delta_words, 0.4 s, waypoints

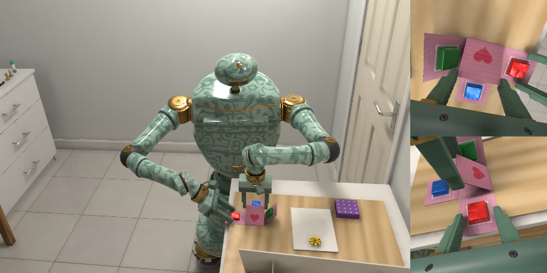R 38 980 1054, 77 62 -12, -15 0 -99, 47. L 127 946 1061, 1 100 -1, -99 1 16, 65. Base. Camera 1005, -3 52 85, 100 5 0

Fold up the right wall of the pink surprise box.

R down 9 near 1 tipleft 1 L left 4 up 12 near 25 tipaway 0 close 4 B500500500
